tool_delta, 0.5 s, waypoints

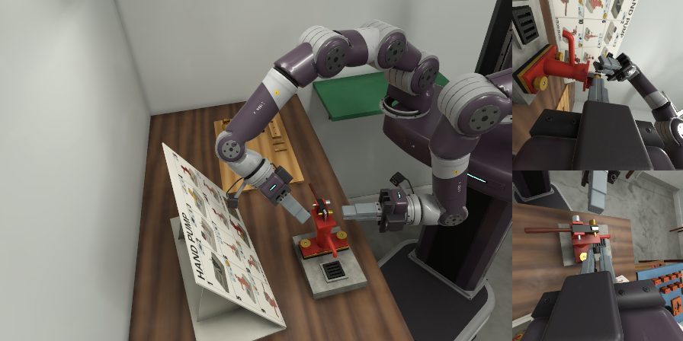R 48 654 590, 64 72 -27, 20 -49 -85, 12. L 153 662 596, -100 -1 1, 1 -100 -1, 0. Base. Camera 815, -5 66 75, 100 8 0

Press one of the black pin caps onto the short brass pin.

R504501512499500501488 L499500499500500500500 B500500500
